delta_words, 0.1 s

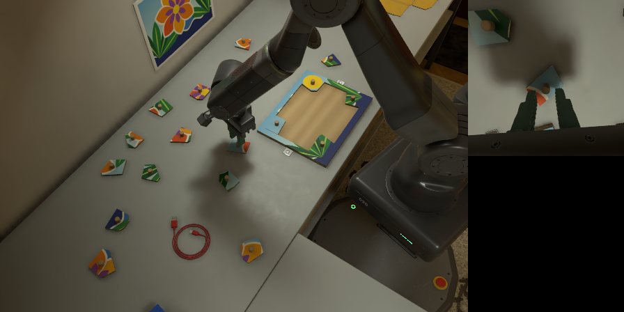R -58 888 648, 0 100 0, -63 0 77, 24. Base. Camera 937, -6 83 55, 100 8 0

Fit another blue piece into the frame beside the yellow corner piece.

R down 2 tipaway 0 B500500500
